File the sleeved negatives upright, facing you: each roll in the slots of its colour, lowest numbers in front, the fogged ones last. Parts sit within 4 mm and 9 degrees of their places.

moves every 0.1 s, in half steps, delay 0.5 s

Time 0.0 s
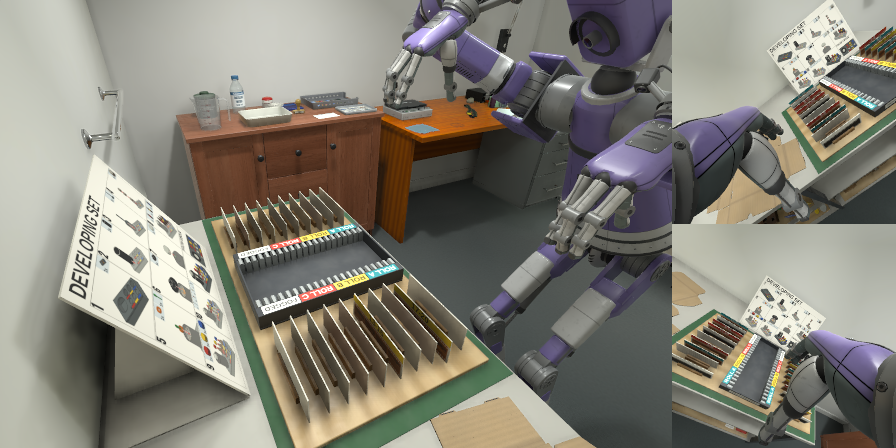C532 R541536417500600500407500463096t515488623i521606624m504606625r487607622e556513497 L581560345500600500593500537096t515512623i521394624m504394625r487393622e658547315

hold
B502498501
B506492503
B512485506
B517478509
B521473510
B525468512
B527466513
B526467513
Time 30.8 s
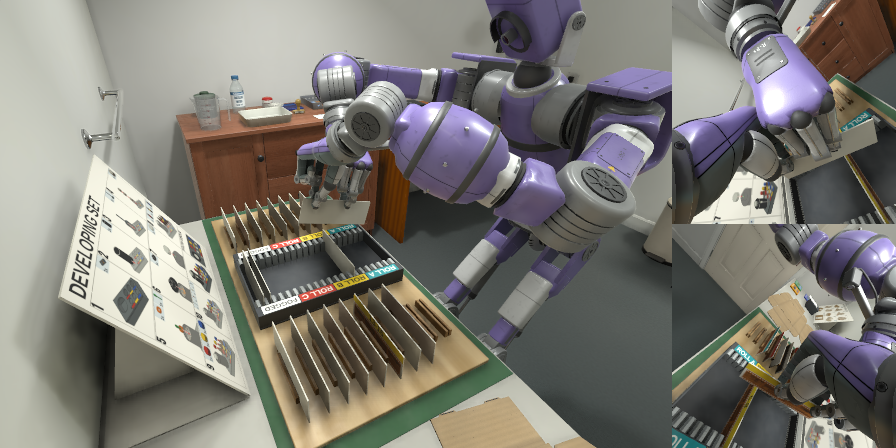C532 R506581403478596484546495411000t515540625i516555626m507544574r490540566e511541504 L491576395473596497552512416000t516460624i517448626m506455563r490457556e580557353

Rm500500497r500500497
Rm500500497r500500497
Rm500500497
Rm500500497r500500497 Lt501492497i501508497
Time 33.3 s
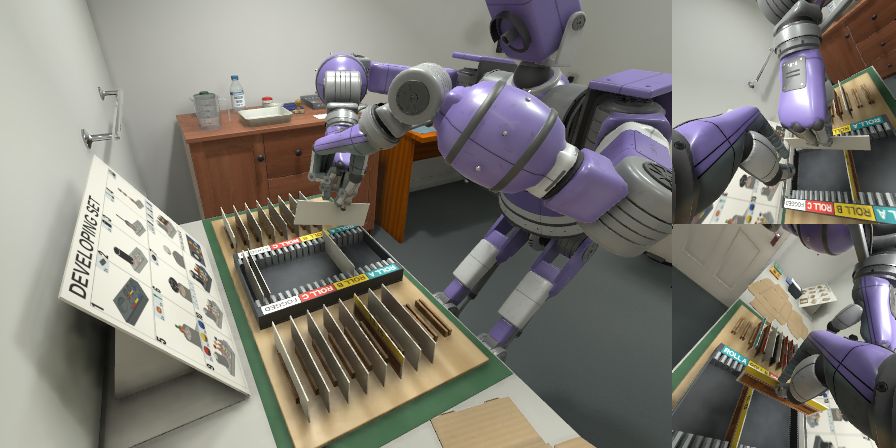C532 R504581401479597486523491403000t515541624i517553625m507545563r490542556e511539504 L501570384480598494581513443002t515466624i516440626m507457573r490460566e590552344

R490508493497536492500 L538540467505464494500
R491508492497536492500 L540540468505464494500
R491506492497536492500 L540542468505464494500
R493506493495536493500 L538542467505462494500
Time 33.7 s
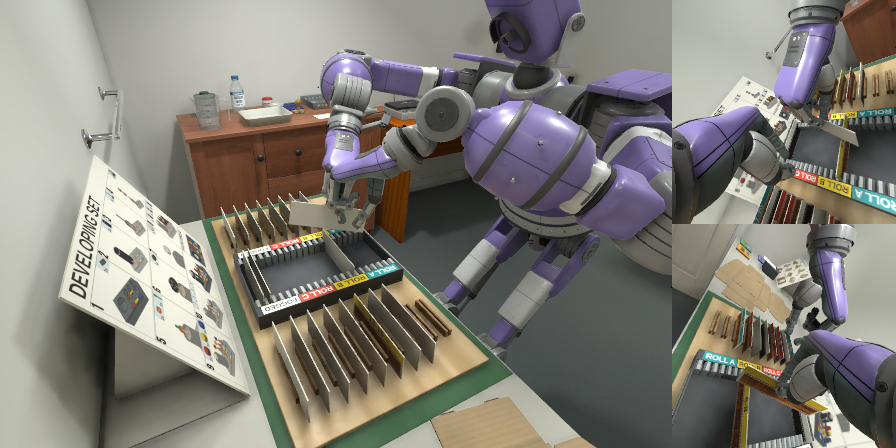C532 R502583400482598489496488401000t515541624i517553625m507545563r490542556e512537504 L508577377486599494594511468003t515466624i516440626m507457574r490460566e599555340

R491506492495536493500 L539542466505462494500
R490506493497538492500 L539540466505462494500e536504493
R490506493497538492500 L538538467505462494500
R491506492495536493500 L533534470504466496500
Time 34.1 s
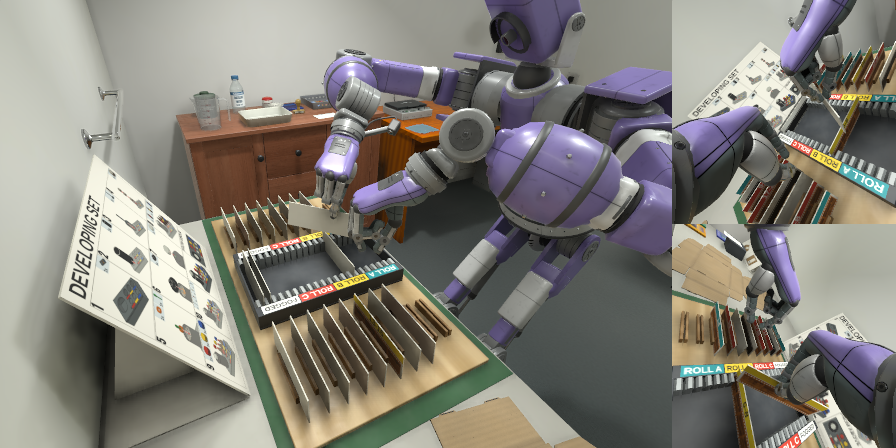C532 R500584398485598490469486406000t515541624i517553625m507545563r490542556e511537502 L516585369492599495600508495003t515466624i516440626m507457574r490460566e608557337

R491508492495536493500e500502476 L528530472504470496500
R490508493497536492500t502510497i501491497r500501499e502498474 L520520478503478497500
R490506493497536492500e503496470 L515514484503484497500
R491504492495536493500 L507506493501492499500
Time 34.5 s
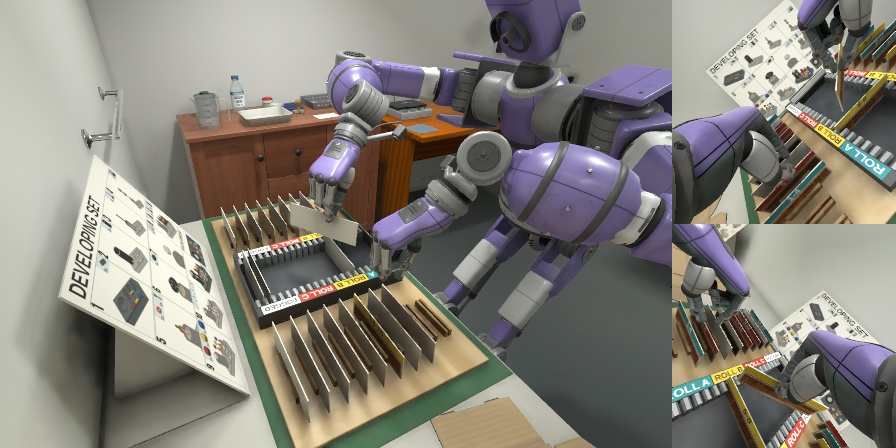C532 R498585397488599491444486418000t515541624i517553625m507545563r490542556e511538497 L525594362497600497597504523003t515466624i516440626m507457574r490460566e616560335

R493508493495536493500
R491508495495532493500
R491506495497528494500
R494504495498524496500
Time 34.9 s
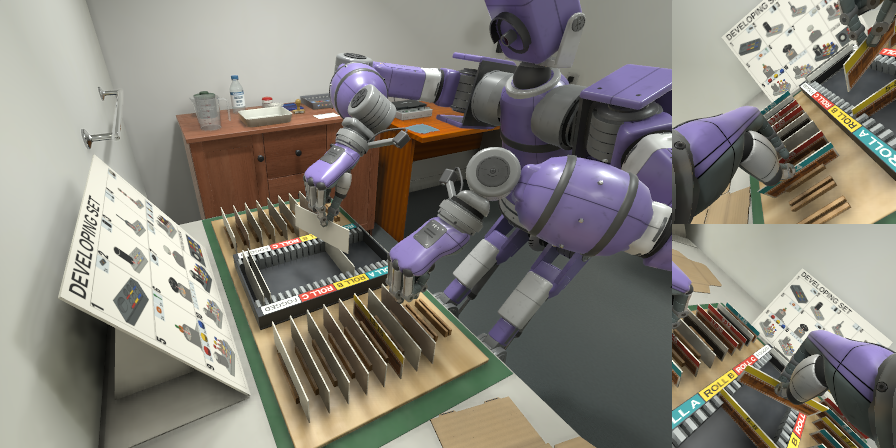C532 R496587395492599491424488437000t515541624i516553625m507545563r490543556e511538492 L530600357499600499591501542003t515466624i516440626m507457574r490460566e620561334

R497502497498516496500
hold
R500500500500502500500
R500500500
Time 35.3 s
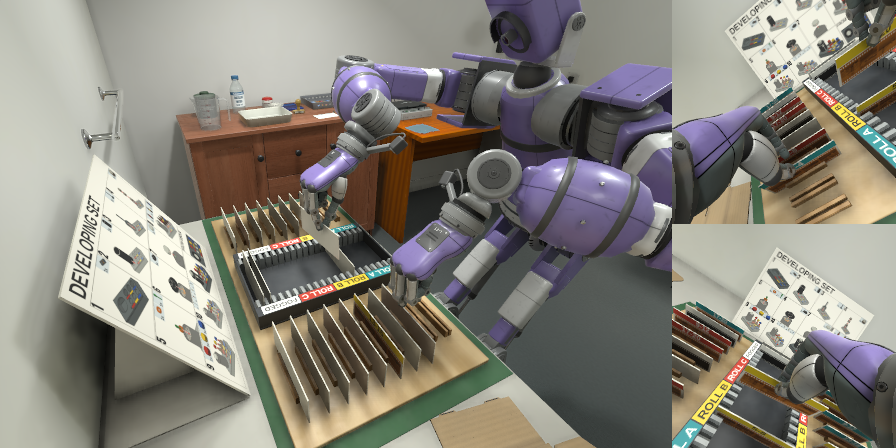C532 R495589394494599489410490458000t515541624i516553625m507545563r490543555e512539486 L531600356500600500590500544003t515466624i516440626m507457574r490460566e621561334

hold
R499502501
R500510500500498500500 L499502501
R501522499500494500500 L499506501
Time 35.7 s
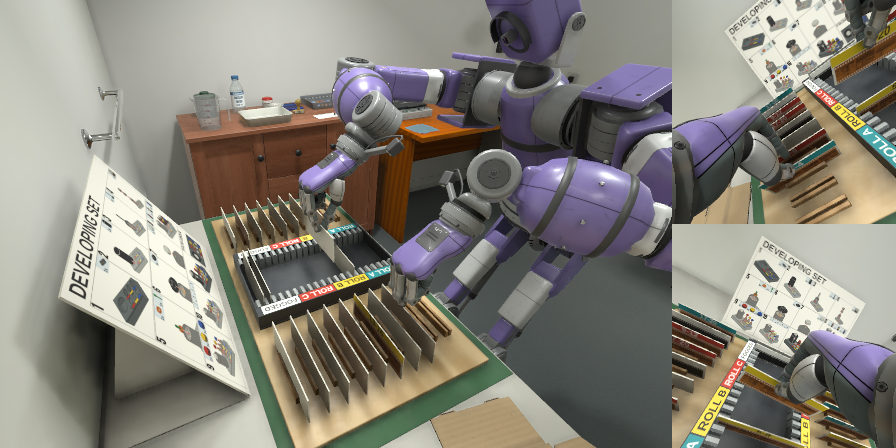C532 R494589393495599489406492467000t515541624i516553625m507545563r490543555e512540483 L531600357500600500590500544003t515466624i516440626m507457574r490460566e621561334

R501528499 L499508499
R500532500500496500500e499512501 L499510499
R500530500e500508497 L499512499
R500528500 L500512500
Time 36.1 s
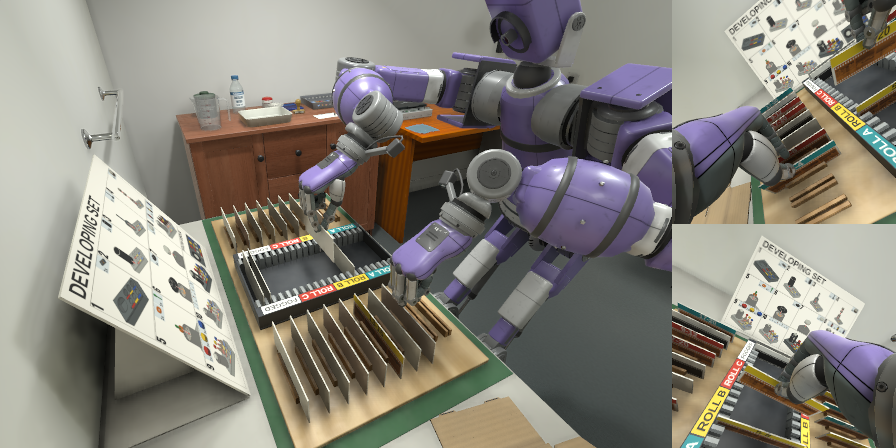C532 R494589393495599489406492467000t515541624i516553625m507545563r490543555e512540483 L531600356500600500590500544003t515466624i516440626m507457574r490460566e621561334

R499524504 L500514500
R497518506 L500514500
R499516504501500501500 L500512500
R500518500504500501500 L500512500
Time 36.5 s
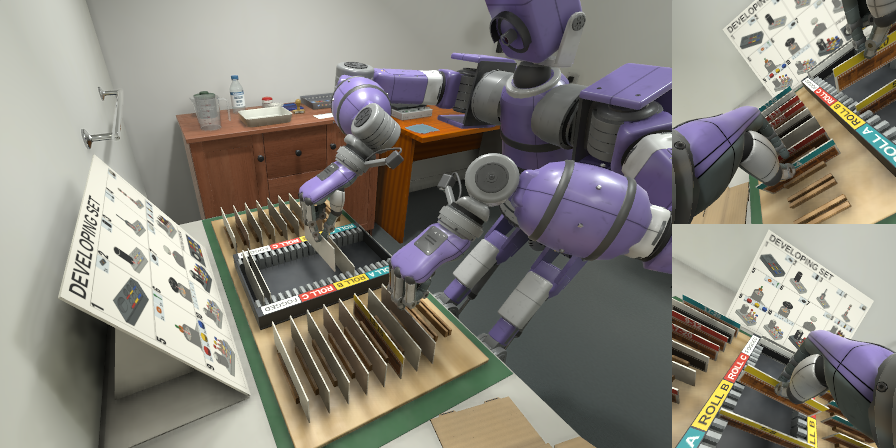C532 R494595393495599489407492464000t515541624i516553625m507545563r490543555e512542483 L531602356500600500590500544003t515466624i516440626m507457574r490460566e621562334

R503518494507500504500 L500512500
R504518493509500505500 L500510500
R504518493510500504500 L500506500
R503516494509500502500
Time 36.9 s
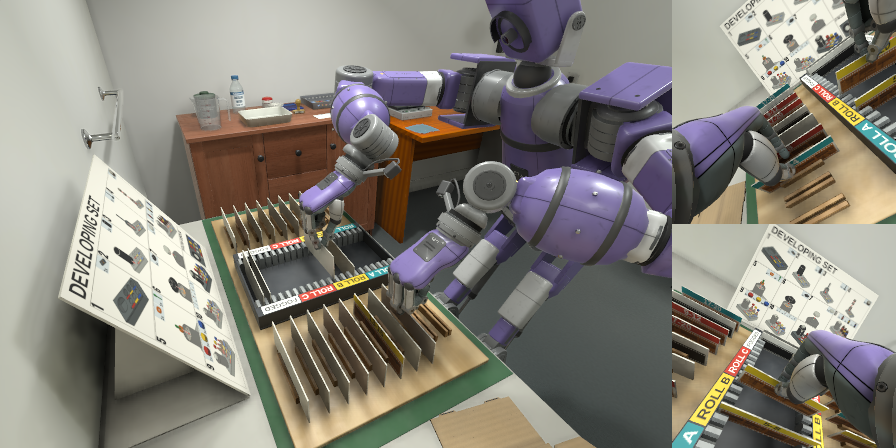C532 R494600394495599489407492464000t515541624i516553625m507545563r490543555e512545484 L530605356500600500590500544003t515466624i516440626m507457574r490460566e621563335

R501508496 L500502500
hold
hold
hold
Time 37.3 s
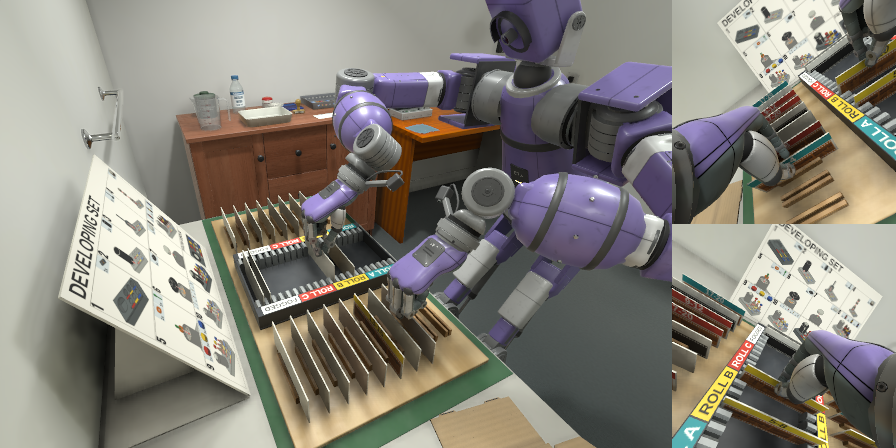C532 R494604393493600494407491463000t515541624i516553625m507545563r490543555e512546481 L530607356500600500590500544003t515466624i516440626m507457574r490460566e621564335

R500502500t501505498i501495498 Lt500496500i501505500
R500504500t501500500i500499500
Rt500499500i500501500 Li500506500
Rt500499500i500502500 Lt499496500i500506499
Rt500498500i500502500
Rt500497500i499503500 L500498500t500498500i501502500
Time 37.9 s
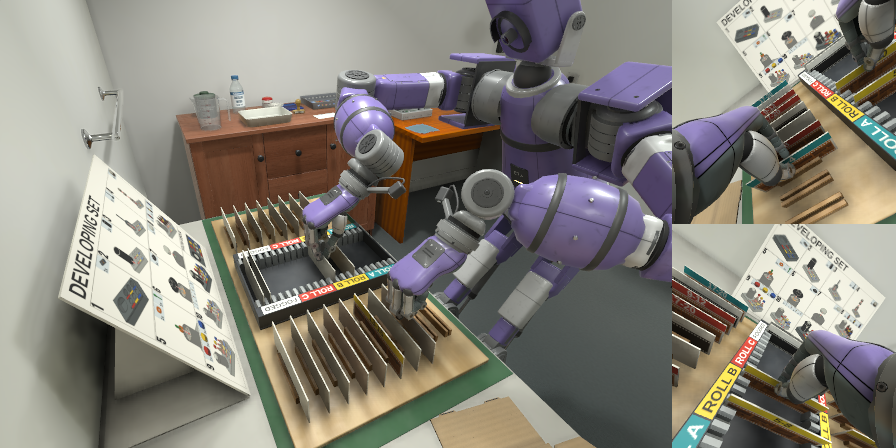C532 R495605393492600497408492463000t515541624i516553625m507545563r490543555e513547478 L530607356500600500590500544003t515466624i516440626m507457574r490460566e621564335

R500494500t500497500i499503500 L500494500t501497499i501505499
R499486504t500497500m500498503r500498504 L500484500t501493497i502509496m500500498r500500498
R497476519i500502500m500498505r500497506 L500464500t501490496i502512495m500500497r500500497
R493470537500498500500t500498500m500499508r500498508e492476541 L500446500t501489496m500500497
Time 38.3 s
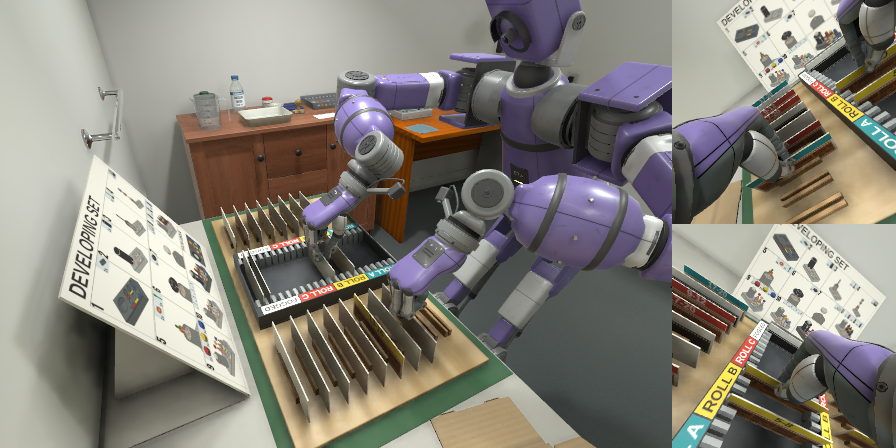C532 R495606393492600497407492463000t515540624i516555626m507545563r490543555e513547478 L530607356500600500590500544000t515462624i516446626m507457574r490460566e621564335

R489470560501498499500i500501500e490474561 L500438500m500500497r500500497
R485478579501498496500m500500504r500500504e491482578 L499440504m500500497r500500497
R483490590501496496500m500500502e494492589 L495450523501498501500m500500497
R481500596501496496500m499500502r500500502e499498602 L492462544500496503500m500500497r500500497
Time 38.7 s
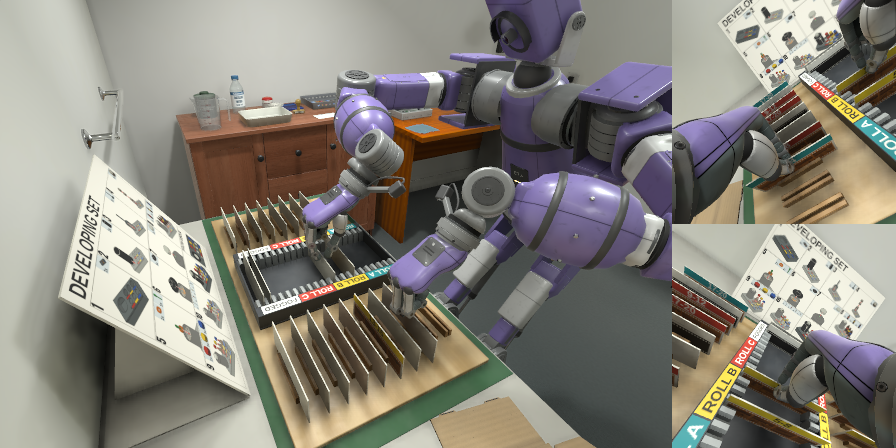C532 R495604393492600497408492463000t515536624i516558626m507544565r490542558e512546480 L531605356500600500590500544000t515461624i517449625m507457573r490460565e621563335

R481504599503496494500e506502597 L488480567502496504500
R482504600504496496500e512504603 L484494586502494504500m500500497r500499497
R482504600504496496500e520502600 L482502600503492506500e425506523
R482506597503496494500m500500501e526504596 L483502608502492507500e418508531
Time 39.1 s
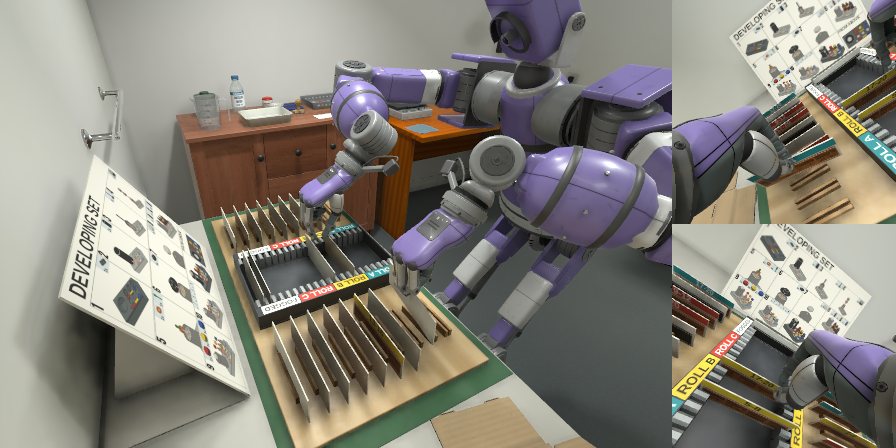C532 R492599407493600497408493461002t515535624i516559626m507543572r490540565e511542496 L530592357500600500590500544000t515461624i517449625m507456569r490460561e618559334

R482500589501496496500e531500588 L480496611502492507500t502489496m500499498r500499499e410504540
R486508581e531506579 L481504613503492506500
R489502560501498499500 L482500600502494507500
R492502541 L484500589502494507500e426496552
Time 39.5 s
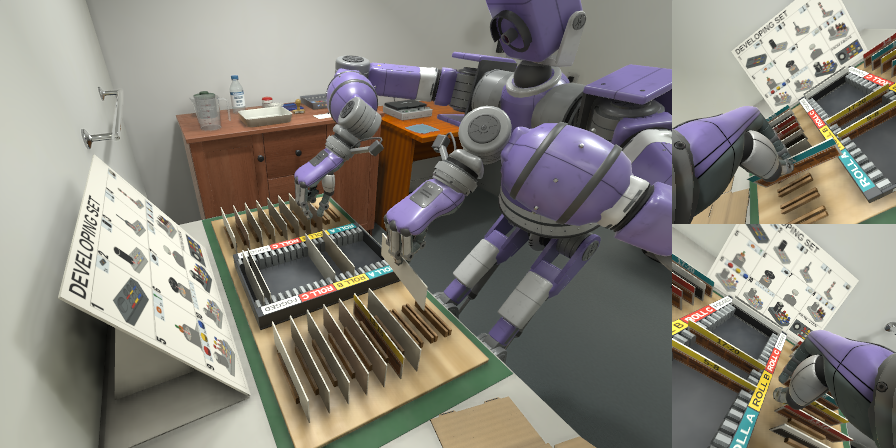C532 R489599425496600498409496459002t515535624i516559626m506543573r490540566e512542512 L528589370497600501588502547000t515461624i517449625m507456566r490459558e610559336

R495500520 L488500567e447476538
R499500507501500499500 L491500546501498501500e466470523
L497502524501498501500e482480514
hold
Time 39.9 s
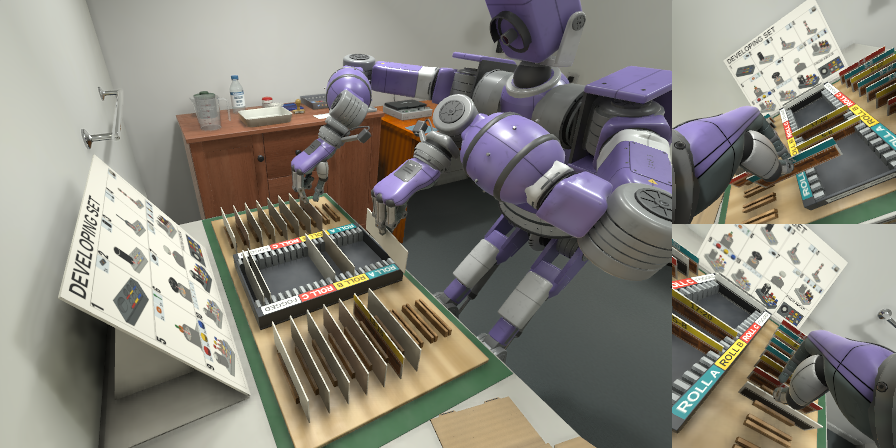C532 R485600446499600499410499456002t515535624i516559626m506543574r490540566e519543533 L523589396491600503585506553000t516460624i517449625m507455563r490458556e587561348

hold
hold
R500504500 L499512499
R500506500 L497524497501502499500
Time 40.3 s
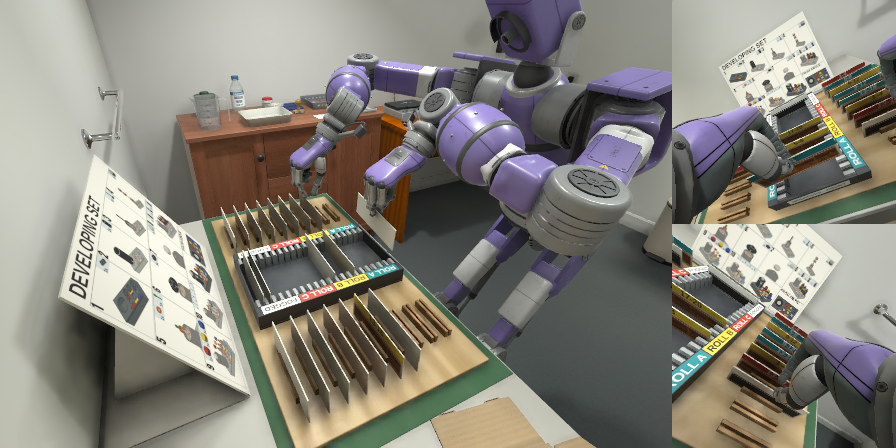C532 R485600450500600500410500456002t515535624i516559626m506543574r490540566e521543536 L521589408489599503583508555000t516460624i517449625m507455563r490458556e579557353

R500508500 L497532497
R499508499 L500532497500500497500
R500510500 L500532500
R500512500 L500528500
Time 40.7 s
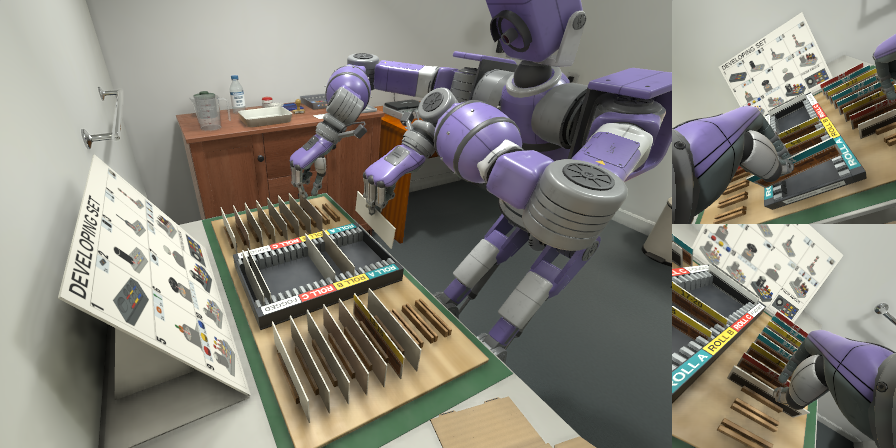C532 R485600450500600500410500456002t515535624i516559626m506543574r490540566e521543535 L521589409488599503583508556000t516460624i517449625m507455563r490458556e579556354

R501514499 L503524497
R501514499 L504518493
R500514500 L503516494
R499512501 L500518500499500499500
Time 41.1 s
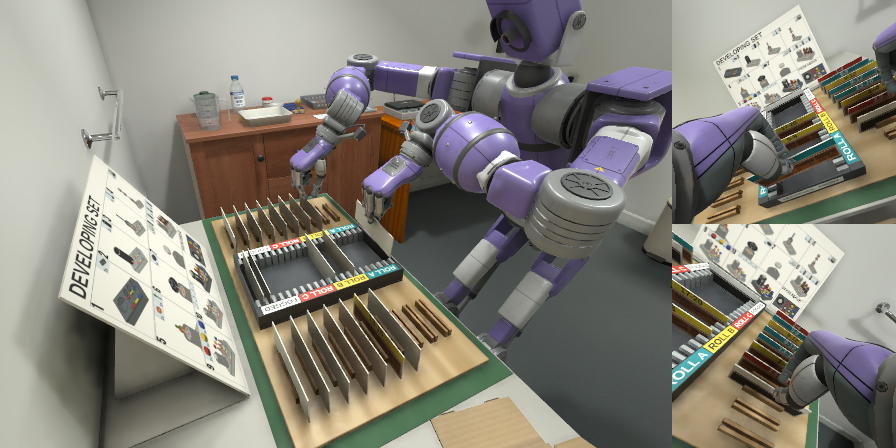C532 R484602450500600500410500456002t515535624i516559626m506543574r490540566e521544535 L521596409490599504583507555000t516460624i517449625m507455563r490458556e580561353

R500510500 L497518506493500496500
R500508500 L496518507488500495500
R500508500 L496516507490500496500
L497514506493500496500t503490496r499499499
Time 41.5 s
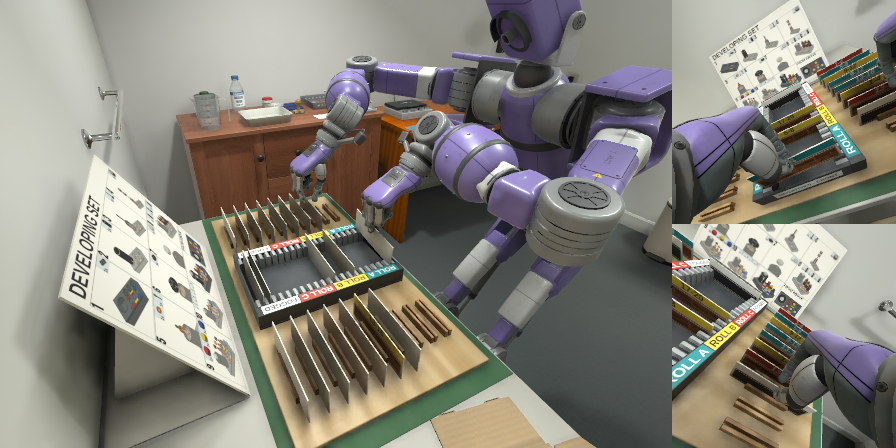C532 R485604450500600500410500456002t515535624i516559626m506543574r490540566e520545535 L521600408490599504583507555000t516460624i517449625m507455563r490458556e581563353

hold
L499502501
hold
hold
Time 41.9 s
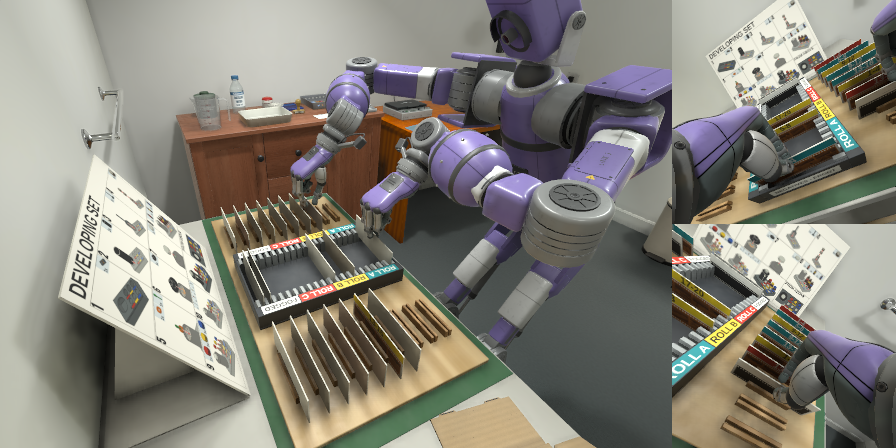C532 R485607450500600500410500456002t515535624i516559626m506543574r490540566e520546535 L521604409492600499583507555000t516460624i517449625m507455563r490458556e579564355

Rt500502500i500497500 L500502500t502492498i501508498e499494499
Rt500504500i500495500 Lt501497499i500503499
Ri500495500 L500502500t500501500i500500499
Rt500504500i501494500 Lt500501500i500498500
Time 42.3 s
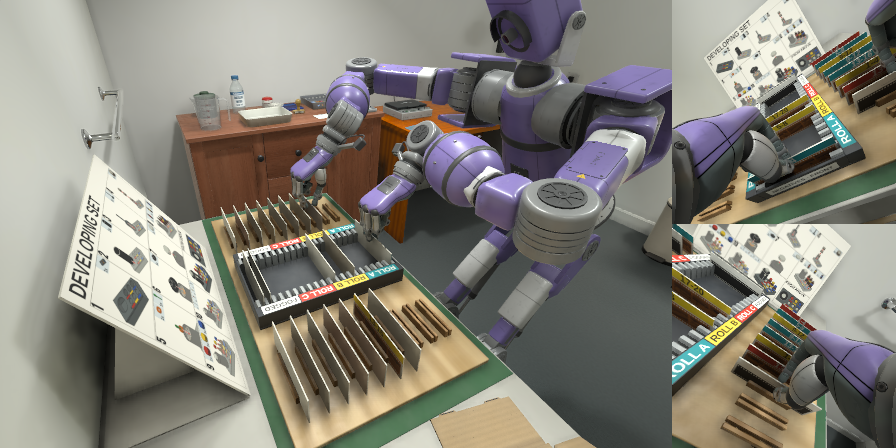C532 R485607450500600500410500456002t515535624i516559626m506543574r490540566e520546535 L521606409494600496583508555000t516460623i517449625m507455563r489457555e577565357

Rt500503500 Lt501500499i500496500
Rt500504500 L500500500t501500499i500495500
R500494500t501502499i501495498 L500496500t500501499i499493500
R500486500t501506498i501491497m500500498r500500498 L500488497t500501500i499491500
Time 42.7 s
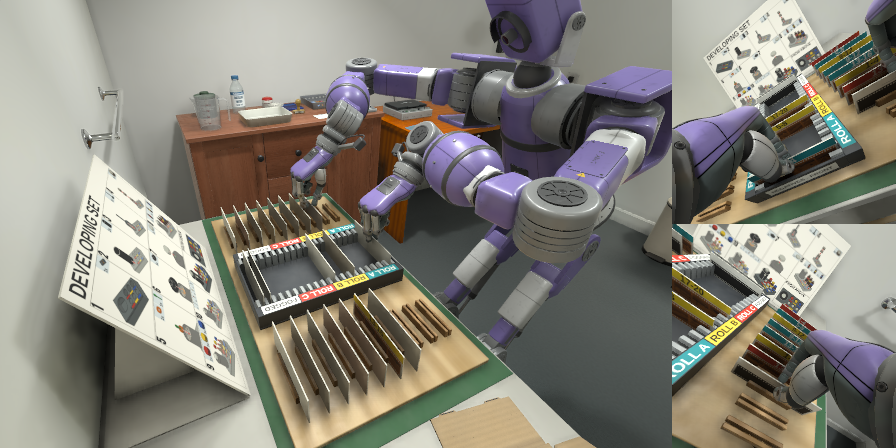C532 R485607450500600500410500456000t515536624i516557626m506543574r490540566e520546535 L520606409494600496583508555000t516461624i517449626m507455563r489457555e577564357

R500466500t501511496i502487495m500500497r500500497 L501476482500502500500i499493498m500500501r500501501
R500448500i502489496m500500497 L504468463i499496500m500501505r500501505
R501436499t501512496i502489496m500500497r500500497 L506470440501504499500t499500501m500501504r501503506
R501438496m500500497r500500497e500470500 L505478423503506497500m500501507r501502507
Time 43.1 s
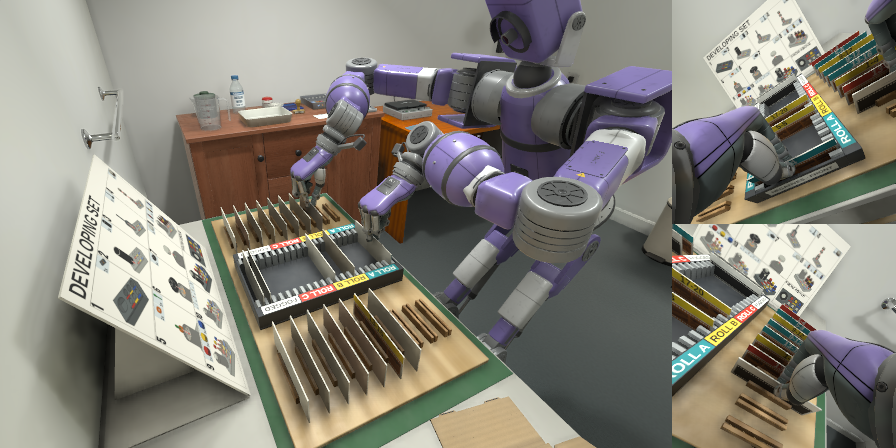C532 R485607450500600500410500456000t515539625i517553626m506543574r490540566e520546535 L520606409494600496583508555000t516464624i518450625m507455563r489457555e577564357

R495450482m501500497 L504490412501506496500r500501505
R490462464497502500500m501500497r500500497 L505498405501506496500m499500505r500500504e575486450
R486482441 L507504401503504497500e579488455
R481494426496504502500m500500497r500501497 L507502403503504497500m500500502e573490464
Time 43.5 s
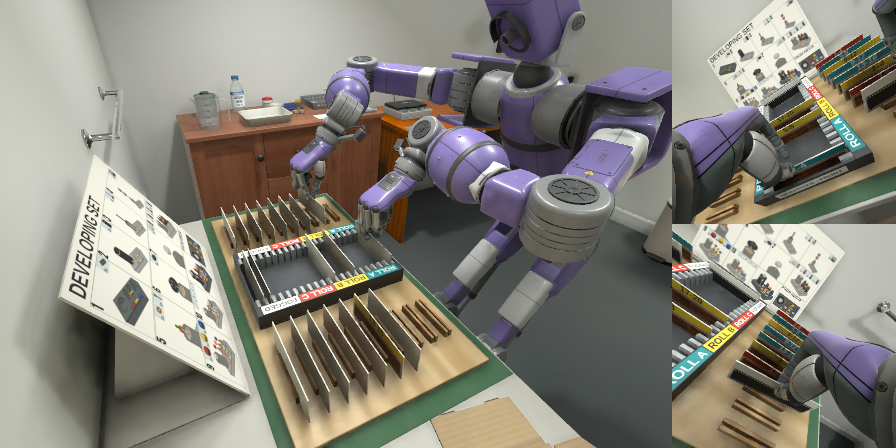C532 R485599450500600500410500456000t515539624i517551625m506543571r490541563e521543536 L521601404494600496584507554002t516466624i516441625m507456566r489458558e582561351

R476500413496504502500 L507502403503506497500m500500502e574492470
R476502408496506502500m500500497r500501498 L505504405501506496500t500501500e565490476
R477500406494506503500 L506504411500506497500
R477502403494506503500 L505504420501506499500
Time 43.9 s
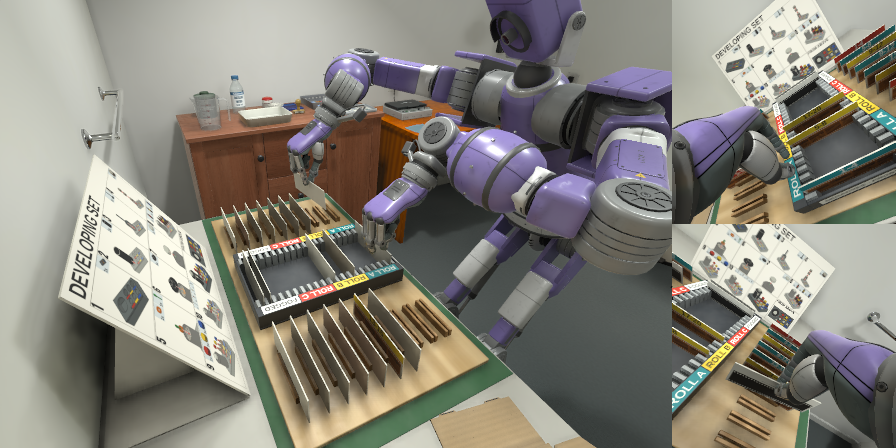C532 R484590446500600499410500456000t515540624i517552626m507543568r490541560e519539532 L522599388496600497586505550002t515465625i516441625m507457572r490460565e593558343

R474500404494504503500t502511496m500501499r500501499 L504502439
R475500402494504503500e497500405 L502500459
R476500405494504503500 L500500479
R476500408494506503500
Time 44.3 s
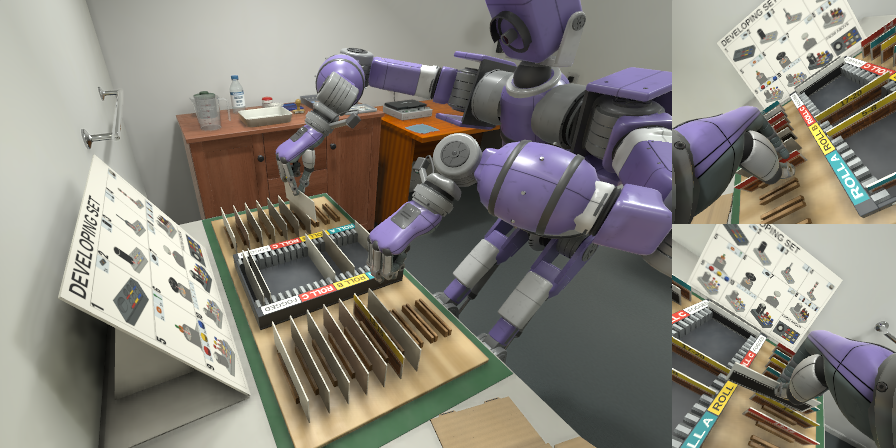C532 R479589429499600497409498459000t515540624i517552626m507543565r490542557e513538516 L523600368499600499588501547002t515466625i516441625m506457574r490460566e608556336

R477500412494506503500
R479500422494504503500
R484500443
R490500461496502502500
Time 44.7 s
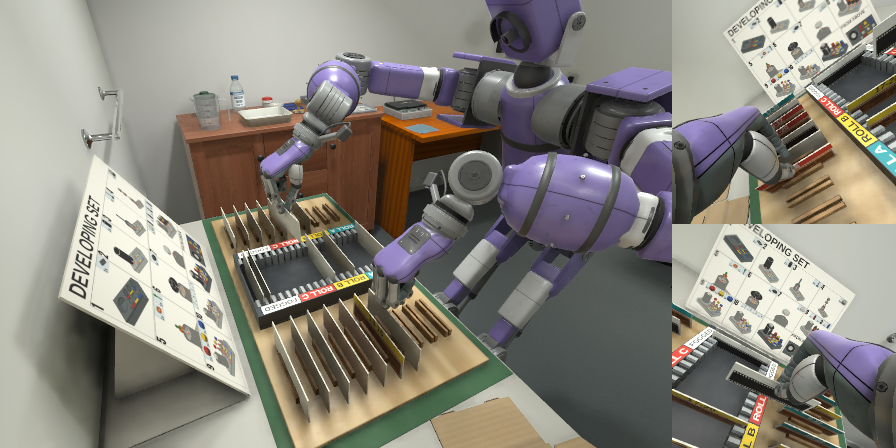C532 R474589408498600493407496463000t515540624i517552626m507544563r490543556e511538495 L524600354499600500590500545002t515466625i516441625m506457574r490460566e616556334

R493500480
hold
hold
hold
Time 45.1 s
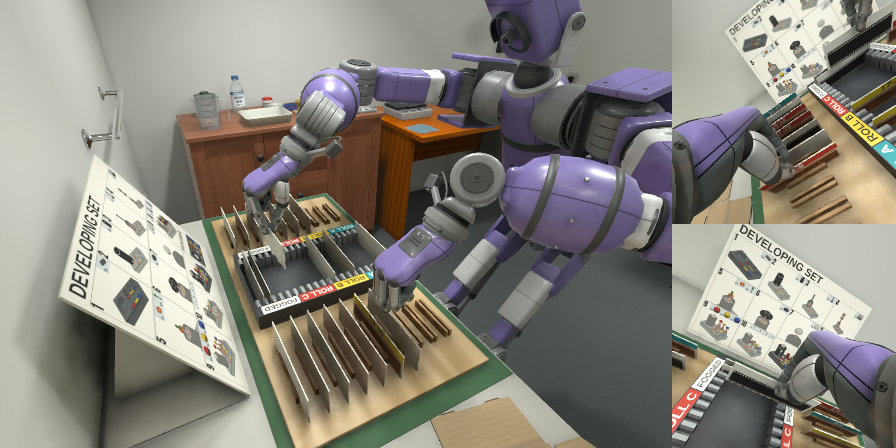C532 R469589390497599490406493466000t515540624i517552626m507544563r490543556e514541476 L524600353499600500589500545002t515466625i516441625m506457574r490460566e616556334

R500510500 L500502500
R500522500 L500504500
R500530500501502501500e501508499 L500508500499502499500
R499530501e501504499 L501510501
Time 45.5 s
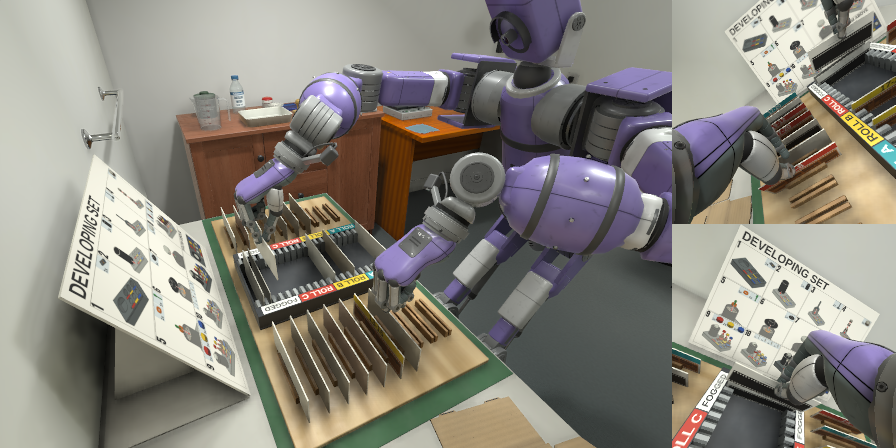C532 R467589384496599489406492467000t515540624i517552626m507544563r490543556e515542470 L524600353499600500589501545002t515466625i516441625m506457574r490460566e616556334

R500528500e500510497 L501512501
R500528500 L500514500
R497522503 L499514501
R497518506 L499512501
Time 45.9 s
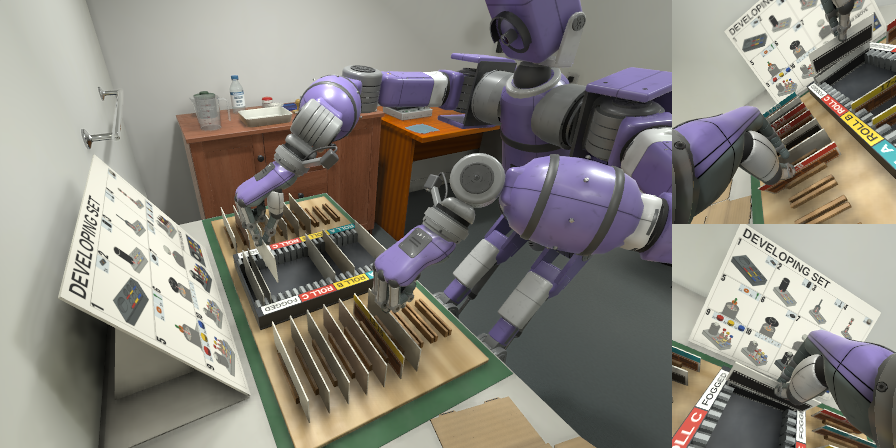C532 R467591384496599489406492467000t515540624i517552626m507544563r490543556e515543471 L524601353499600500589501545002t515466625i516441625m506457574r490460566e616556334

R497516506 L500512500
R499518501501500501500 L501512499
R501518496507500504500 L501510499
R505520491512500505500 L500510500
